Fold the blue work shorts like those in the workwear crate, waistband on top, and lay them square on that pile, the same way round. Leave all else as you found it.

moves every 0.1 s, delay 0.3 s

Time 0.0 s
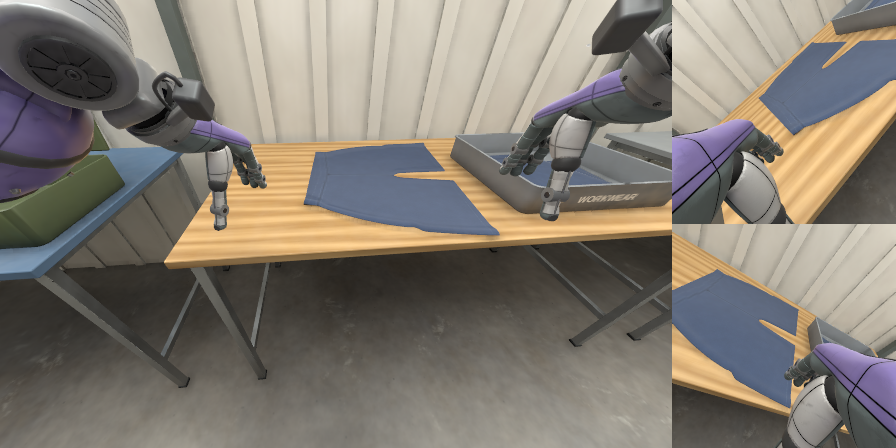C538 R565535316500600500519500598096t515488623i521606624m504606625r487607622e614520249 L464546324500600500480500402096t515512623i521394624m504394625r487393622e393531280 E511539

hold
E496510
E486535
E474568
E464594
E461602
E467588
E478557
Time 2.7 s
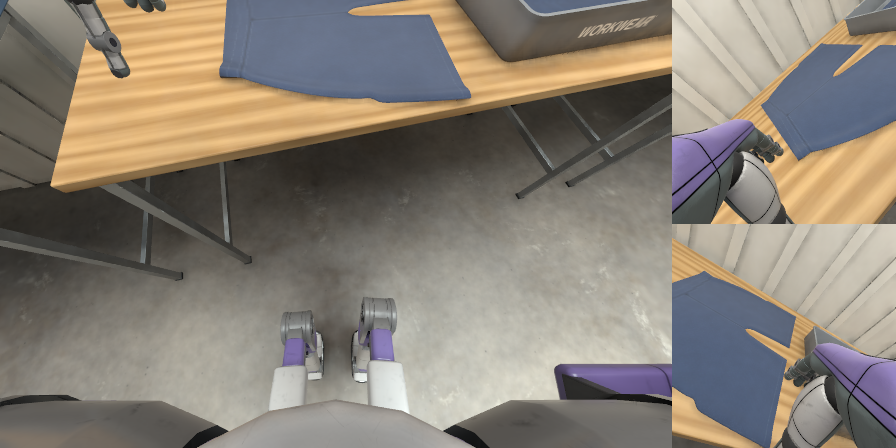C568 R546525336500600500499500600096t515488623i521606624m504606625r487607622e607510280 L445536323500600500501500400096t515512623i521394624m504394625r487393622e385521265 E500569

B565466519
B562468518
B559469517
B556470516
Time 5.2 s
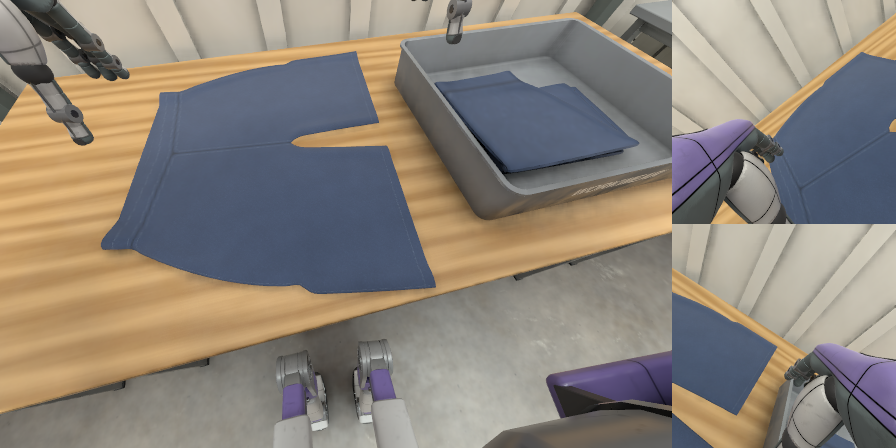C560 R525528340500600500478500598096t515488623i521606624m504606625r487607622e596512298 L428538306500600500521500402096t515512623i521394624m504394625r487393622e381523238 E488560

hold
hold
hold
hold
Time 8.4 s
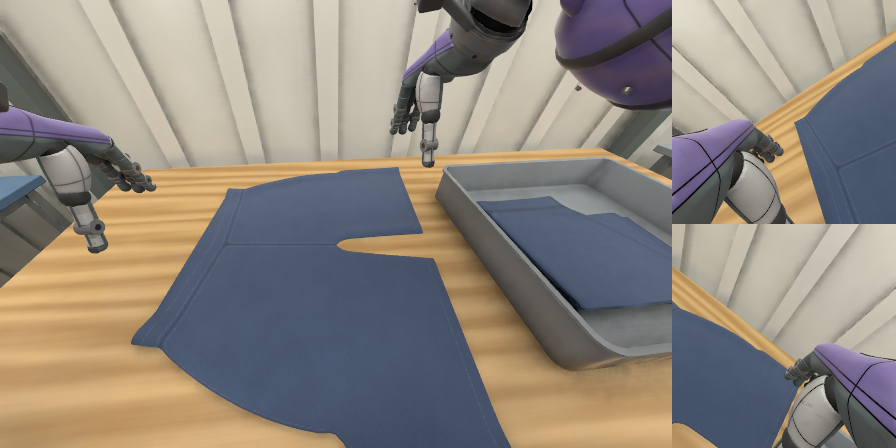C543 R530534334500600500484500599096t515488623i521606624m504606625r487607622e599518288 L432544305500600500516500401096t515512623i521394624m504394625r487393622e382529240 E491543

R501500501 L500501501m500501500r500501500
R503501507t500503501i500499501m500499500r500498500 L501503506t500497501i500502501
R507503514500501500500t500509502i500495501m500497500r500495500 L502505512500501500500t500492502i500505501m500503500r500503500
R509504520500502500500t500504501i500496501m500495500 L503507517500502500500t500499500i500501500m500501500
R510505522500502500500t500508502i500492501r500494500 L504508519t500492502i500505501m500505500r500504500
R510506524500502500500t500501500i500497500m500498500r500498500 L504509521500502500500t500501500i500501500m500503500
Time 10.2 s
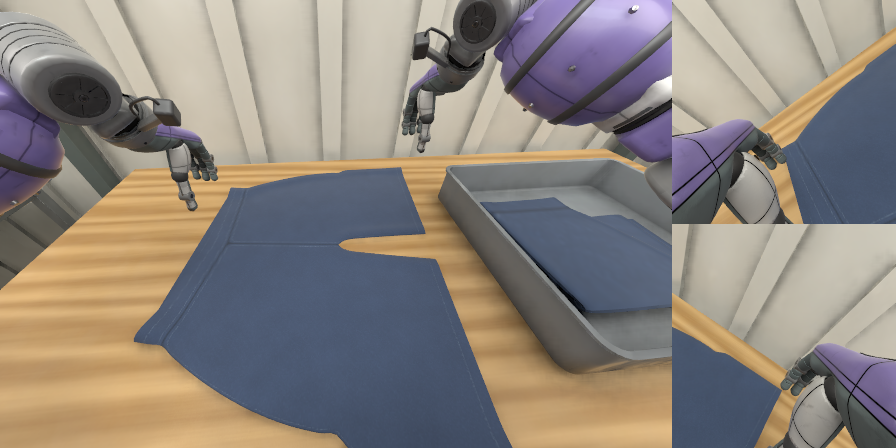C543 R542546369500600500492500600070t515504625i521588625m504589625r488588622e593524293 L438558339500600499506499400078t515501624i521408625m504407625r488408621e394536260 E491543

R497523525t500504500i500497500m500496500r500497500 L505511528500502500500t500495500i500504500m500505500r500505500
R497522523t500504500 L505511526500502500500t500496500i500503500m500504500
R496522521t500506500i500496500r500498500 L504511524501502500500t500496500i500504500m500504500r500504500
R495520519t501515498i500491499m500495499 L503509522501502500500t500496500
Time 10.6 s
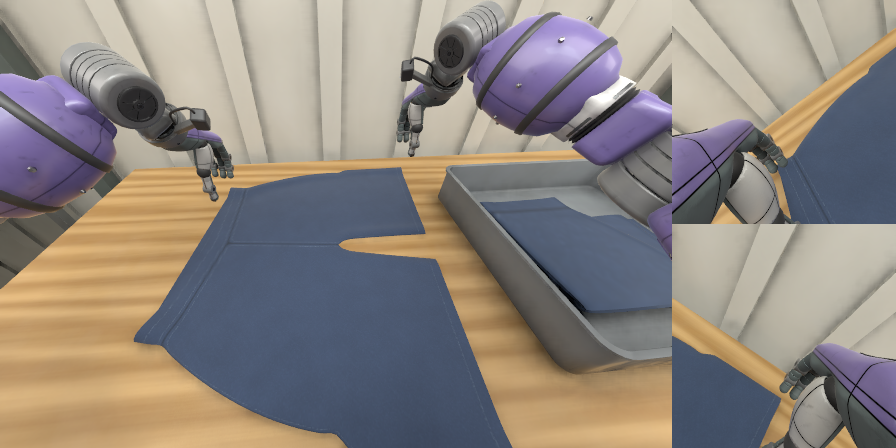C543 R542555381500600499493501600059t515509625i521583625m504583625r488583622e586527297 L440563351500600500503500400066t515495624i521414625m504413625r488414621e400538267 E491543

R494519516t499500500i500499500m500499500 L503508520m500501500r500503500
R494518514500501500500t500498500r500499500 L503507518501501500500t500486499i500508499m500504499
R495515512 L503506515501501500500t500497500i500502500m500502500
R497508508t500498500i500501500 L501504509t500491499i500505500m500504500
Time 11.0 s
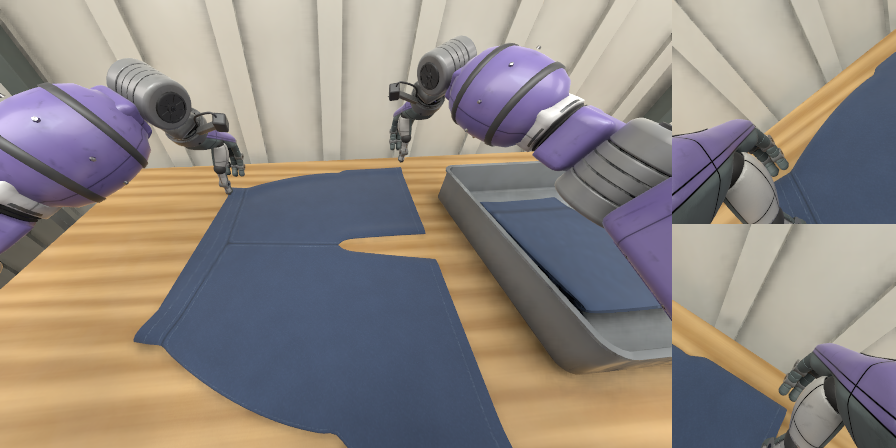C543 R540564390500600500493500600047t515516624i521578625m504580625r488581622e578530301 L442567361500600499500499400056t515490624i521419625m504418625r488418621e407539273 E491543

R499503503 Lt500504500i500497500m500500501
L500500500i500498500
hold
L500501500
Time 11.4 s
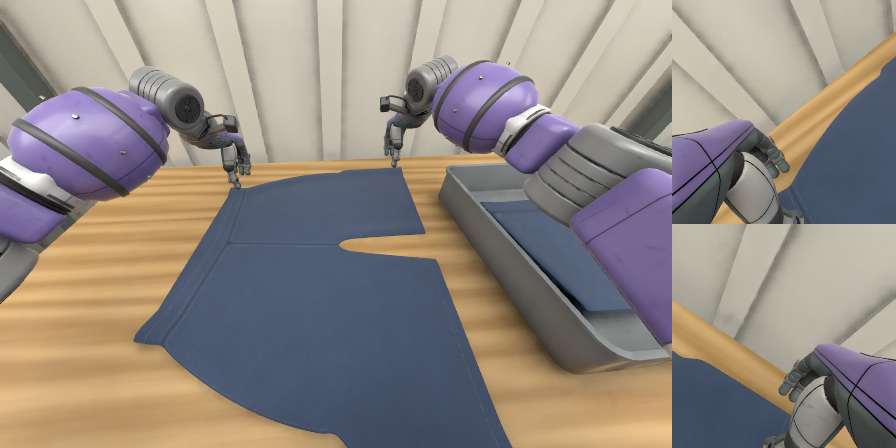C543 R538570394500600499494501600050t515515624i521579625m504580625r488580622e572531303 L443570367500600500498500400045t515482624i521423625m504421625r488420622e412539277 E491543

R500504499 L500505500
R500509498 L499509499
R500514498 L499513498
R499515498501500499500 L499515498
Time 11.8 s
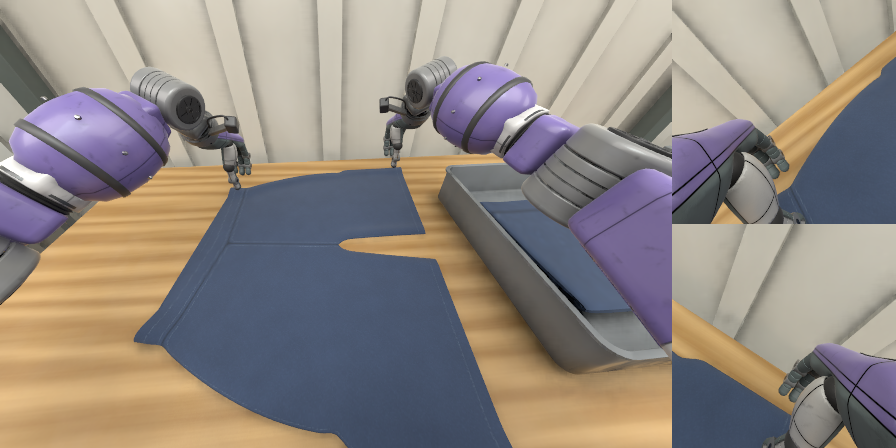C543 R538570395500600500494500600050t515514624i521579625m504580625r488580622e572531303 L443570368500600500498500400049t515485624i521421625m504421626r488420622e412539277 E491543

R499514498 L499514499500501501500e498503498
R500511498 L499512499
R500507499 L500506500500500500500
hold
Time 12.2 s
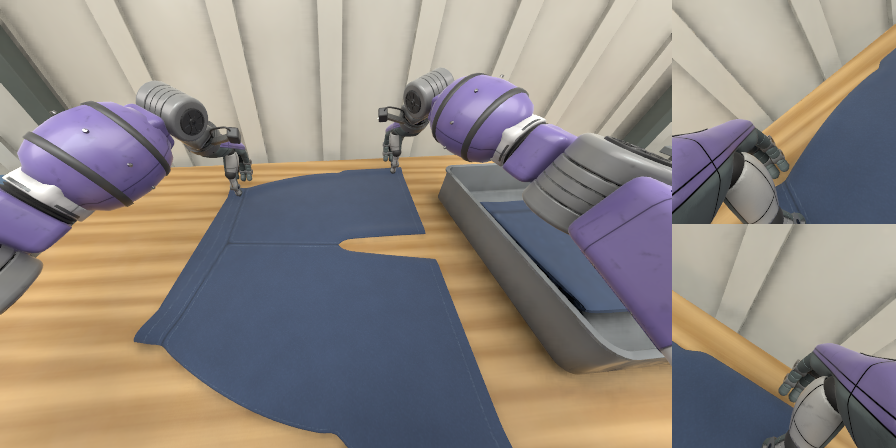C543 R538575394500600500494500600050t515514624i521579625m504580625r488580622e573534302 L443575367500600500498500400049t515485624i521421625m504421626r488420622e411542276 E491543

L501500500
R500500500
hold
R500501500 L499501500
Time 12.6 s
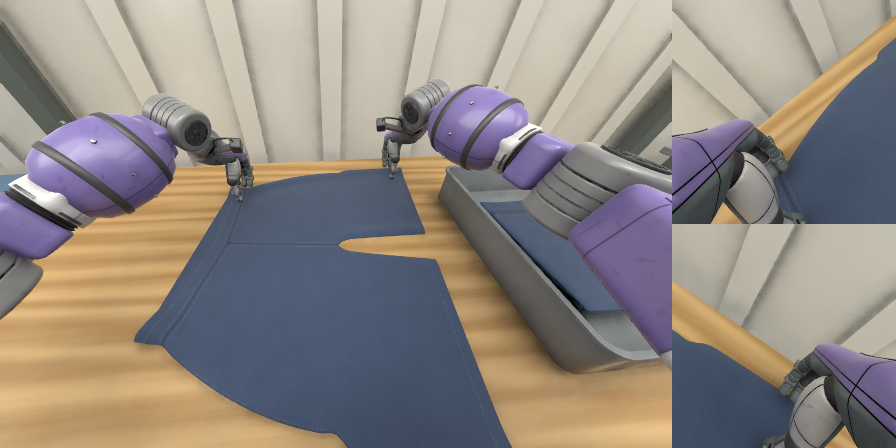C543 R538578393501600501494499600050t515514624i521579625m504580625r488580622e574536302 L443578367500600500498500400049t515485624i521421625m504421626r488420622e411543275 E491543

R500503500 L499503500
R500504500 L500504500
R500504500 L500504500
R500503500 L500503500
R500503500 L500503500
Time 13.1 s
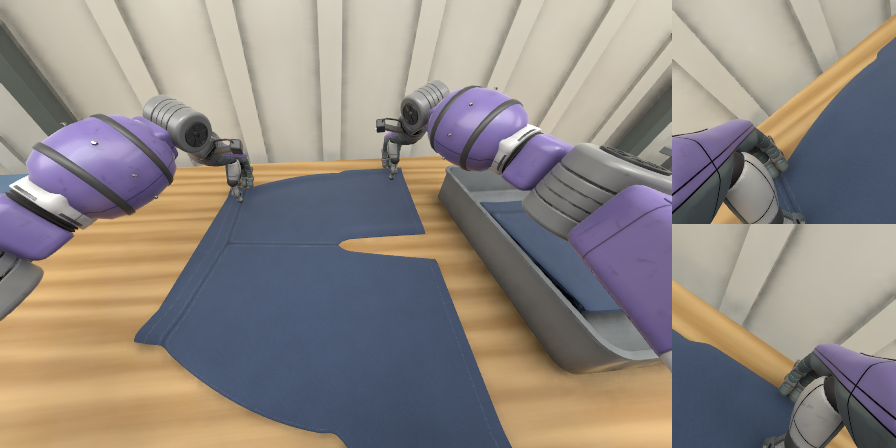C543 R538579393501600501494499600050t515514624i521579625m504580625r488580622e574536302 L442579367500600500498500400049t515485624i521421625m504421626r488420622e411543275 E491543

R500504500 L500503500
R500504500 L500504500
R500504500 L500504500
R500504500 L500504500
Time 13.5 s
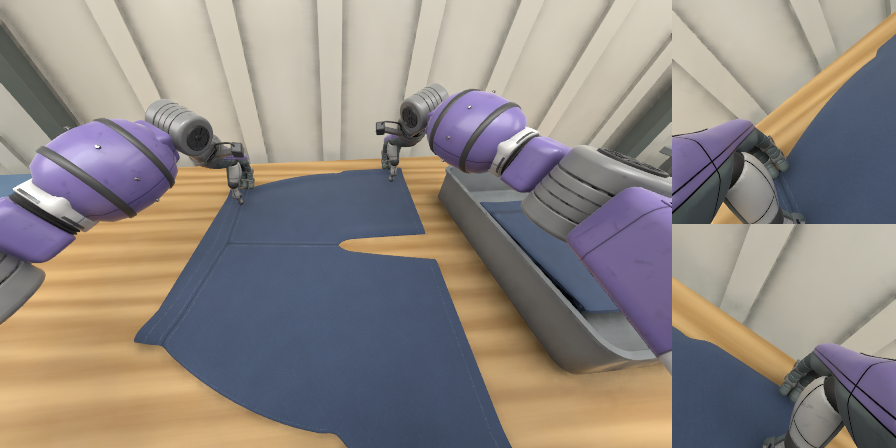C543 R538580393501600501494499600050t515514624i521579625m504580625r488580622e574536302 L442580367500600500498500400049t515485624i521421625m504421626r488420622e411544275 E491543

R500503500 L500503500
R500503500 L500504500
R500503500
hold
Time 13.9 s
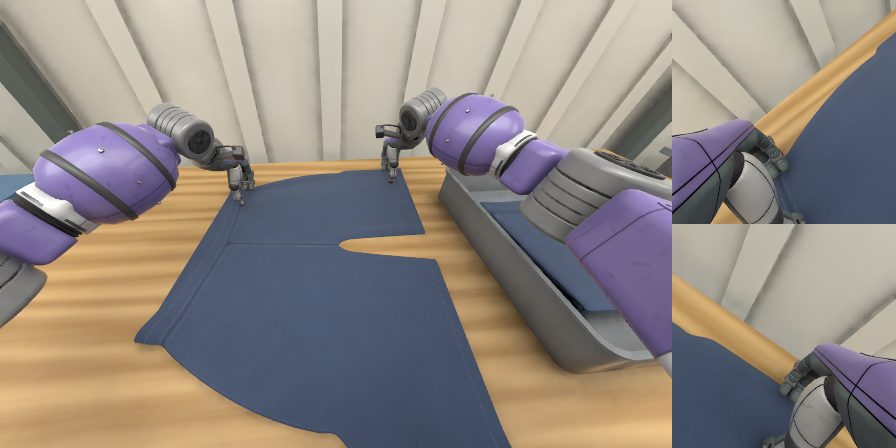C543 R538582393501600501494499600050t515514624i521579625m504580625r488580622e573537302 L442582367500600500498500400049t515485624i521421625m504421626r488420622e411544275 E491543

hold
R500503500m500499500 Lm499499500
L500504500m499498500
R500504500
L500504500t500501501
Rt500503500i500498500r500495500 Lt500497500i500501500m501500500r500505500
Rt501509499i500495499m500497499r500494500 L500505500t501491499i500505500m500502500r500506500
R500505500t501515498i500492499m500496499 Lt501485498i500508500m500504500
Rt501516498i500492499m500495499r500497500 Lt501484498i500508499m500505500r500503500
R501504501t501518497i500491499m500494500r500497500 L500504500t501482496i500510498m500507499r500503500
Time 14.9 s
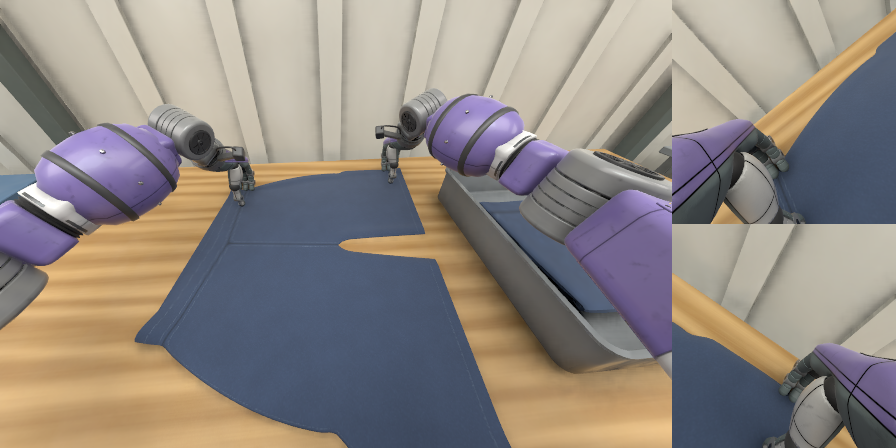C543 R538582394500600501494499600050t515515624i521579625m504579625r488579622e573537302 L442582367500600500498500400049t515485624i521421625m504421625r488421622e411545275 E491543

Rt501511498m500495500r500496500 Lt500490498i500508499r500505500
R501504501t500506499i500495500m500496500r500495500 L499504500t500496500m500505500r500505500
Rt499500500m500497500r500495500 L499504500t500503502i500502501r500505500
Rt499497501i500499500r500496500 Lt500504502r500504500
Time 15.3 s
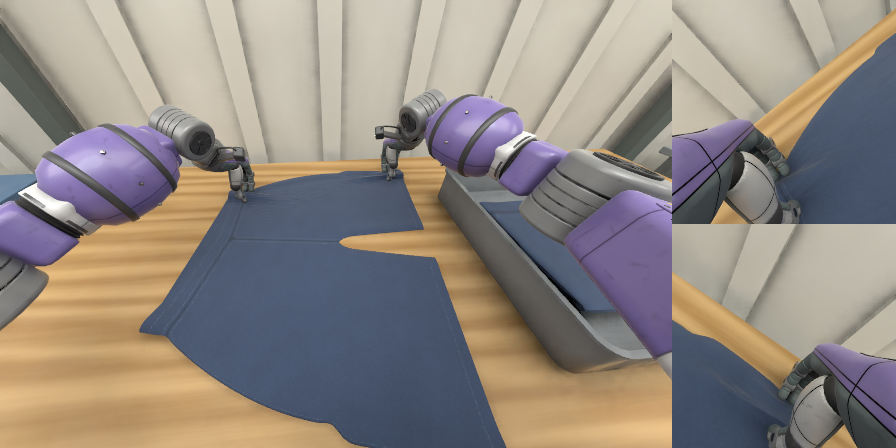C543 R538582393500600501494499600028t516529622i521571624m504574624r488573622e573538302 L443582367500600501498501400028t516470622i521429624m504426624r488427622e411545275 E491543

Rt499496502r500496500 L500505499t499504501r500504500
R501505500i500500501m500499501r500498500 Lt499504501i500499500m500501501
Rt499494502i500502501m500500501r500502500 Lt499506501i500498500m500500501r500499500
Rt499491502i500504501m500501501r500505500 Lt499508502i500497501m500499501r500495500
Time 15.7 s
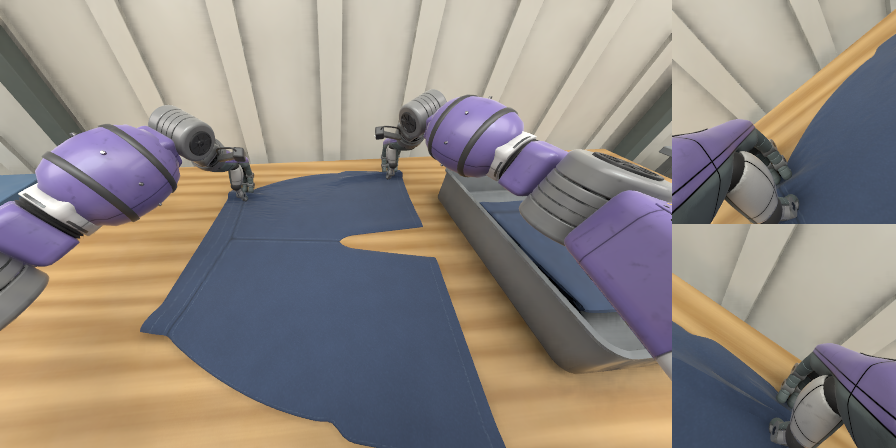C543 R538582394500600501494499600021t516533622i521567624m504570624r488567622e573538302 L442582367500600501498501400021t516468623i521433625m504431624r488433622e411545275 E491543

Rt499491501m500502500r500506500 Li500497500m500498500r500494500
R501505499t499490501i500504500 Lt500508501i501496501m500498501
Rt498491501 Lt500508501
R501505500t499492502i500503501m500501501 L499505500t500508501m500498501
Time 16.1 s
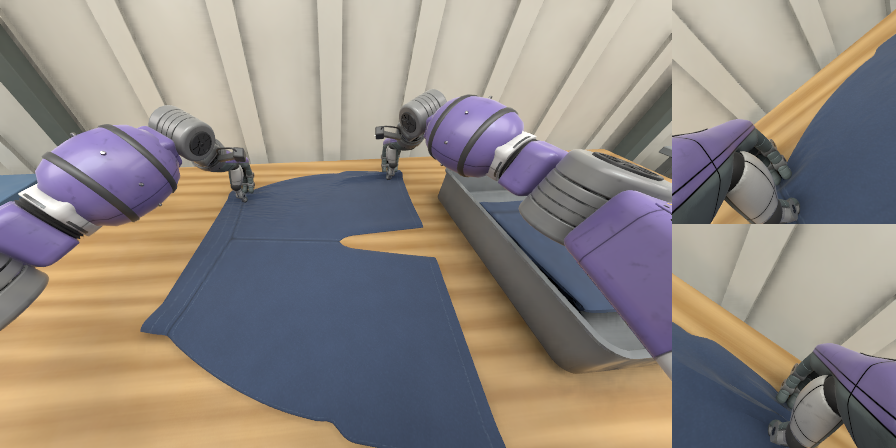C543 R538582394500600501494499600023t516531623i521568625m504570625r488568622e573538302 L443582367500600501498501400025t515471623i521432625m504431625r488433622e411545275 E491543

Rt499492502 Lt500507501i500497501
Rt499498500i500501500r500496500 Lt500499500i500501500m500501500r500505500
R501505500t500508498i500495499m500497499r500494500 Lt500493499i500504499r500507500
Rt501516496i500491498m500495498 L500505500t501490498i500506498m500503499
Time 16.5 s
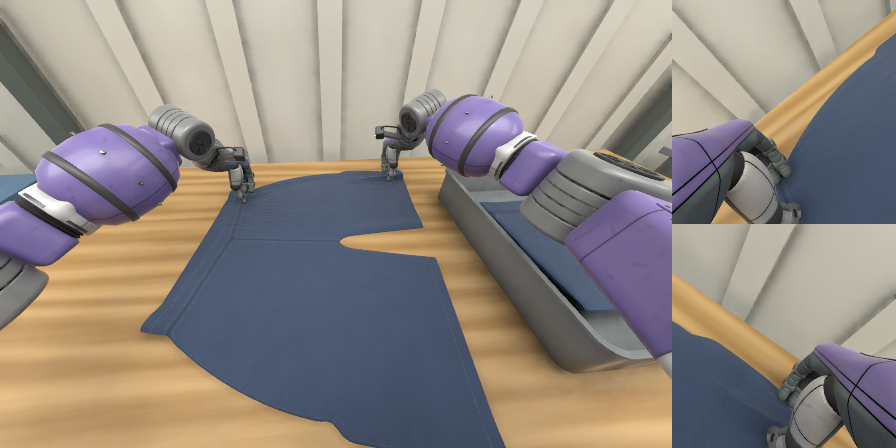C543 R538582394500600501494499600032t515524624i521571625m504571625r488572622e573538302 L443582367500600501498501400031t515476624i521430625m504430625r488429622e411545275 E491543

Rt501519495i500489497m500494498 Li500505499
Rt502522493i500487497m500494499 Lt501489497i500506499m500503499
Rm500495499r500498500 Lt501488497i500507499m500504500
Rt501516494i499490498m500495499r500497500 Lt502481494i499512497m500506499r500501500
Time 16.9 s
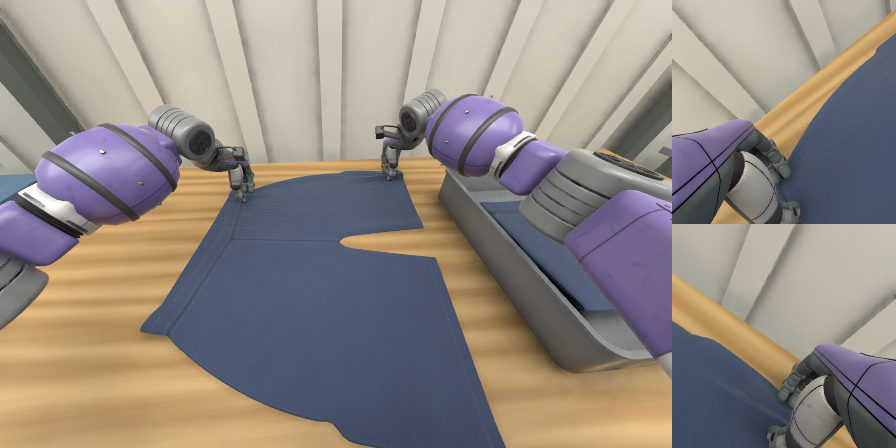C543 R538582394500600501494499600025t516529623i521568625m504569624r488567622e573537302 L442582367500600501498501400025t515471624i521433625m504431625r488435622e411545275 E491543

R501504500t501512496i499491498r500497500 L499504499t501484494i499511497m500506499r500502500
Rt500510497i500492498m500497500r500497500 L499504499t500491497m500505499r500504500
Rt500506499i500494499r500497500 Lt500498499i500505499m500503500
R501505500499500500500t499502500i500497500m500499501r500497500 L499505500t499502501i500503500m500501501r500503500
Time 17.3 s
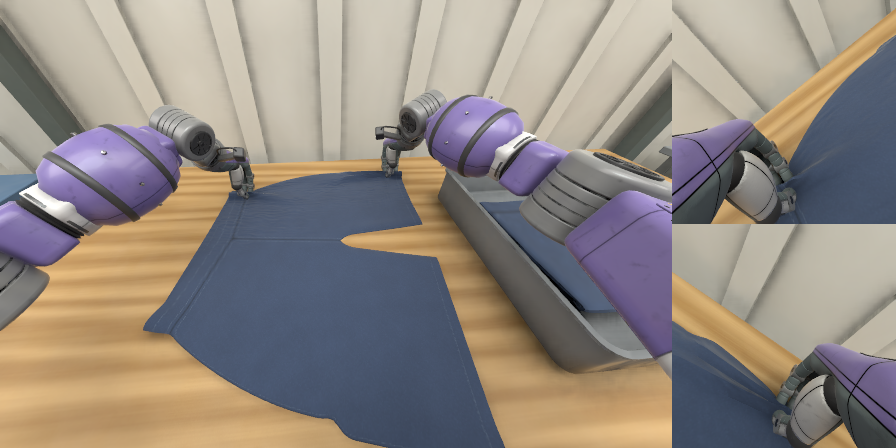C543 R538582394500600501494499600006t517541620i521561623m504563623r488564622e574538302 L443582367500600501498501400005t517458620i521440624m504435624r488436622e411545275 E491543

Rt499499501i500498500m500500501r500497500 Lt499504502i500501500r500502500
R501505500 Lt499504502i500501500r500502500
Rt499499501i500499500 Lt499504502r500502500
Rt500504499i500497499m500499500r500499500 Lt500498500i500503500m500501501
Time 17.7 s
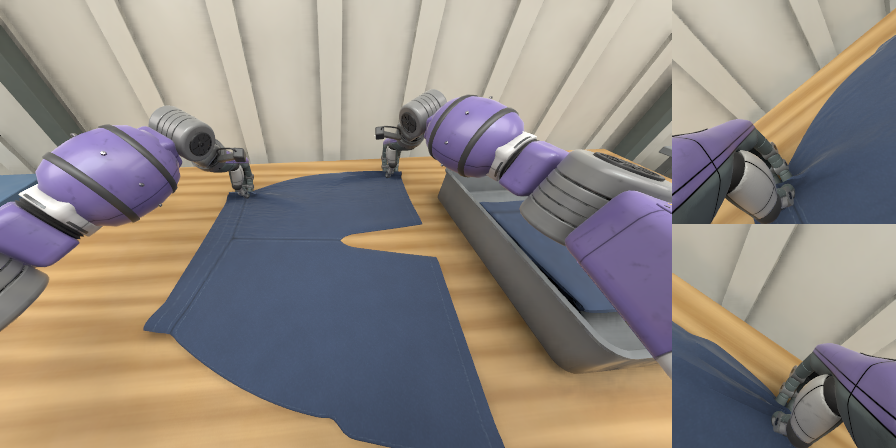C543 R538582394500600501494499600005t517541621i521561624m504561623r488561622e574538302 L443582367500600501498501400002t517456620i520441624m504438623r488439622e411545275 E491543

Rt500510496i500493498m500497499 Lt500493498i500505499m500502500
R501504500t501518493i499489497m500494499r500499500 Lt501485494i500510497m500505499r500502500
Rt502521490i499486495m500494498 Lt502483493i500511496m500506498
Rt502523490i499486495m500493498 L499505499t502480491i499514495m500507498r500502500
R501505500t502523489i499485494r500498500 Lt502479489i499515494m500507497
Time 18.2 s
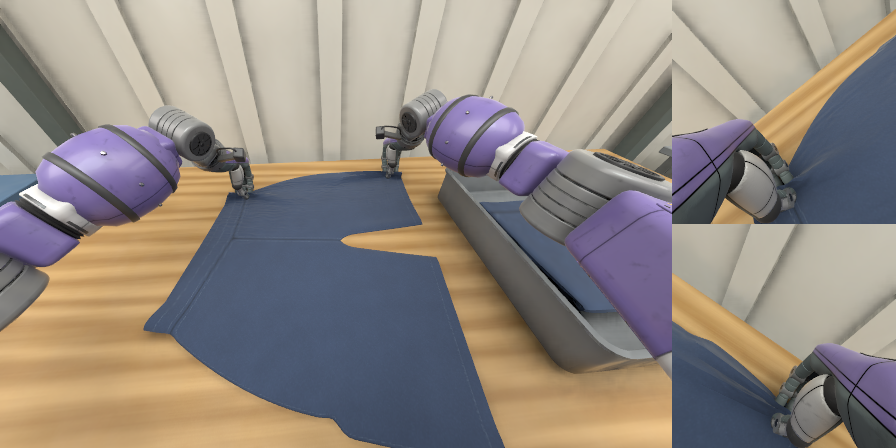C543 R538582394500600501494499600006t516540622i521560624m504561624r488559622e574538302 L443582367500600501498501400003t516459622i521442624m504440624r488441622e411545275 E491543

Rm500493497 Lt502478489i499516494m500508497r500502500
Rt503524488i500484494m500492497
hold
Rr500499500 L499505500t503477488i499517493m501508497r500502500
Ri499483494
hold
Rm501492497r500499500
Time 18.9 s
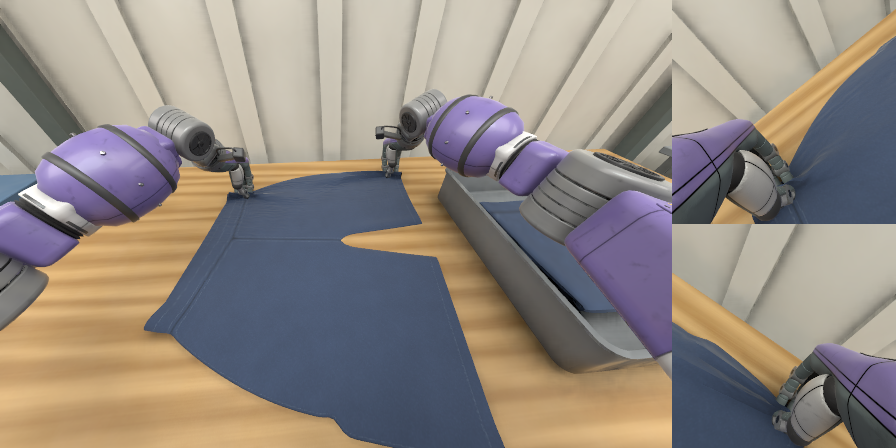C543 R538582394500600501494499600002t517542622i521559624m503559624r488556622e574538302 L443582367500600501498501400000t516457622i521442625m504442624r488445622e411545275 E491543

hold
Rt502525488 Lm500508497
R500505500i498483493
Rr500499500
Rm501492497 Li500518493
Ri500482493
R502502499 L499504499
R502498498 L499502498t503476488m501508497
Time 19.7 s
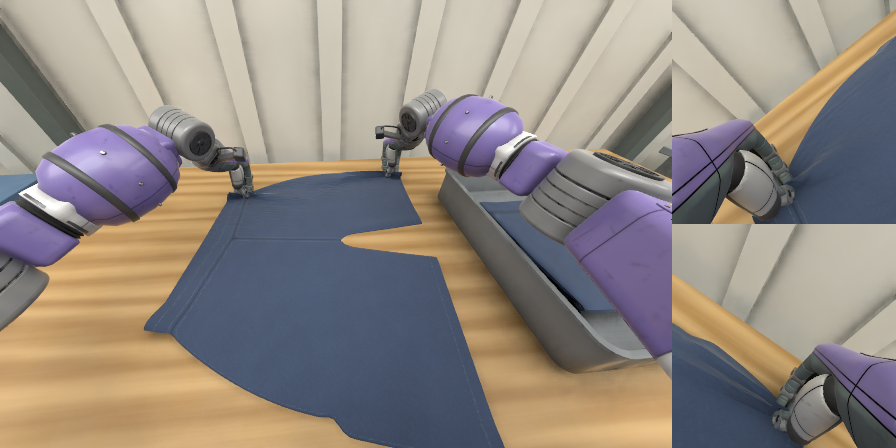C543 R538582394500600501494499600002t516542622i520559625m504558624r488555622e573538302 L443582367500600501498501400000t516457622i520442625m504442624r488446622e411545275 E491543

R501492496500500500500m500491497 L499499498r500501500
R501487495t503525487r500499500 L499496497500499500500
R500483494501500500500t503526487 L499493497
R500482493i500481493m501491496 L499492496500499500500
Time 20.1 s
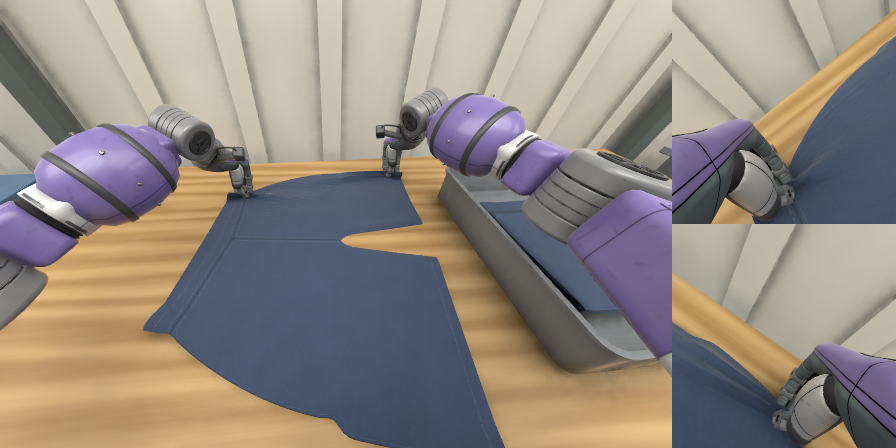C543 R538581393500600500494500600002t516542622i520559625m504558625r488554622e574537301 L443582367500600501498501400000t516457622i519442625m504443624r488446622e411545275 E491543

R500480492501500500500 L500490496500499500500
R500479490501500500500r500499500 L500490496501499500500t503476488
R501478489501500500500i497481492m501491496 L500489496501499500500
R500478488501500500500t502527487 L500490495501499500500
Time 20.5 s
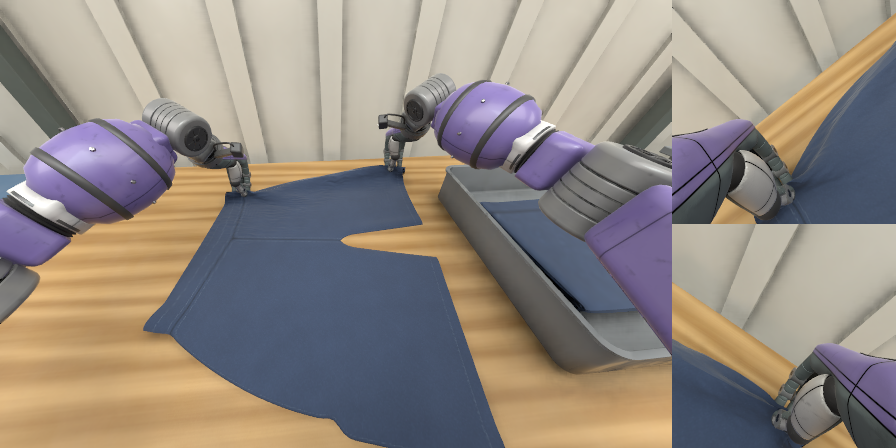C543 R538574390500600502494498600001t517542622i522559625m504558625r488553622e578535301 L443579365500600501499501400000t516457622i519442625m504443625r488447622e410544274 E491543

R500477486501500500500 L500489494501499500500i501518492m500509496
R499477485502500500500 L500489494501499500500
R500477485t502527486i499480492m500491496r500499500 L499489494501499500500
R500477484501500500500 L500490494501499500500t502475487r500501500
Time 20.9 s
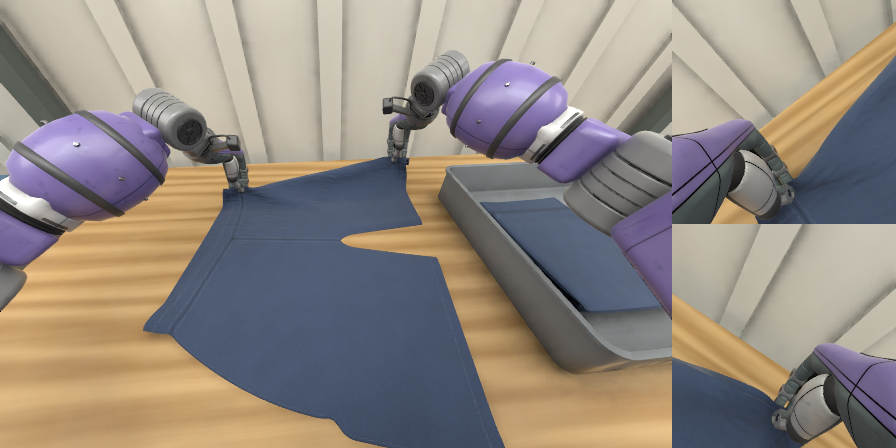C543 R538565385500600504494496600001t517542623i521559626m504557625r488553622e582532299 L443575363500600502500502400000t516457622i519442625m504443625r488447622e408543273 E491543

R500478483502500501500 L500490493501499500500i497518492
R500477482502500501500m501490496 L500490493501499500500
R499479482502500500500i501479491 L500491493501499500500
R499480483502500500500t503527486 L500492493502499500500
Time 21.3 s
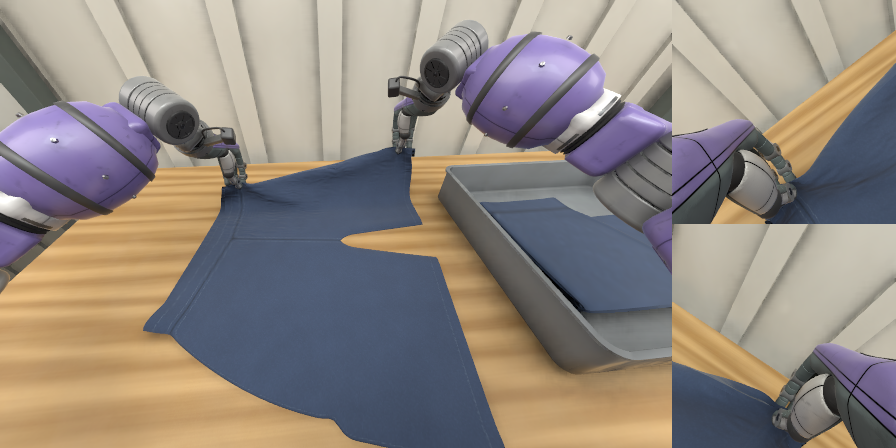C543 R538556379500600507494493600001t516542623i519559626m503557625r488552622e587529297 L443570361500600504502504400000t518456622i524443625m504447623r488448622e406542272 E491543

R499481483502500500500r500499500 L500492493
R500482483502500500500 L500493493501500500500
R500484484 L500493494501500500500
R500485485501500500500 L500494494501499500500
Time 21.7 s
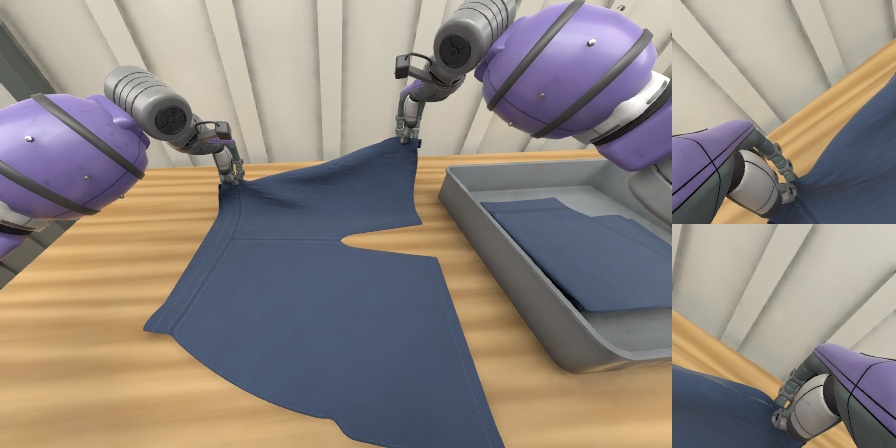C543 R538547372500599510494490599001t517542623i521559626m504557625r488552622e592526294 L443566358500600506504506400000t519456622i525443625m504447623r488448622e404541270 E491543

R499486486502500500500 L500495495
R499489487 L500496495501500500500
R500493491 L500497496
R500496495
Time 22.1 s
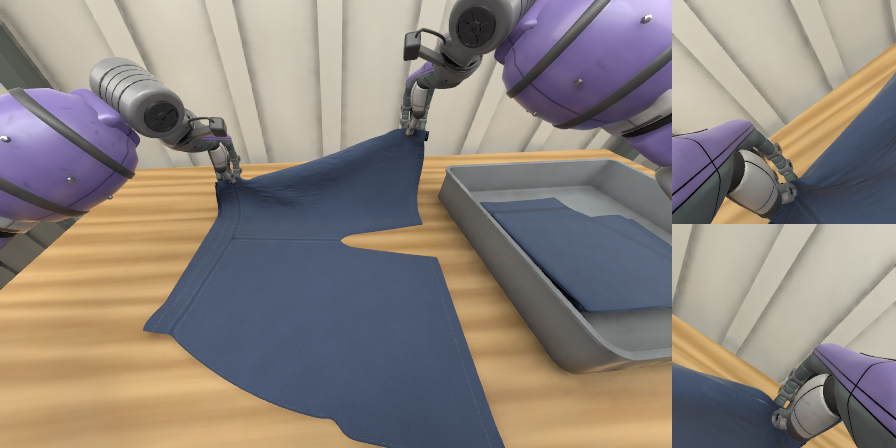C543 R538540365500599513494487599001t517542623i521559626m504557626r488551622e595523292 L443564355500600508504508400000t519456622i525443625m504447623r488448622e402540269 E491543

hold
hold
hold
hold
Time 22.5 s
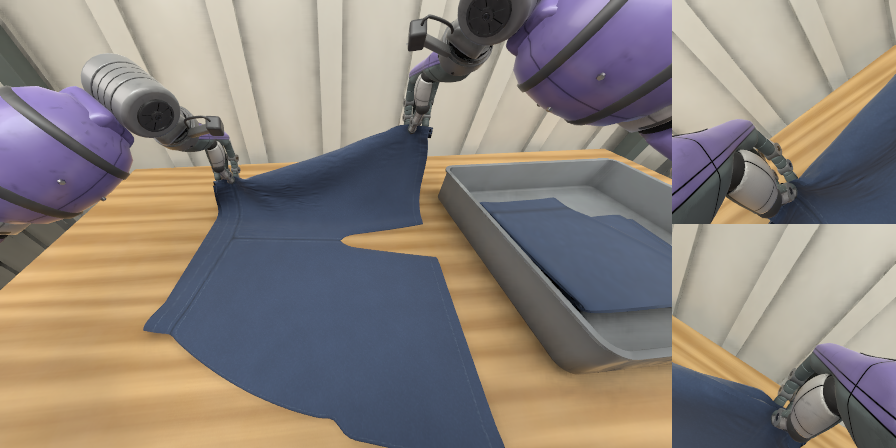C543 R538538362500599514494486599001t517542623i521559626m504557626r488551622e597522290 L443563354500600509504509400000t519456622i525443625m504447623r488448622e401540268 E491543

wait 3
B497502498
B489507495
B478513490
R499498498501499500500 B467520485
B458527480
R500499499 B451532476
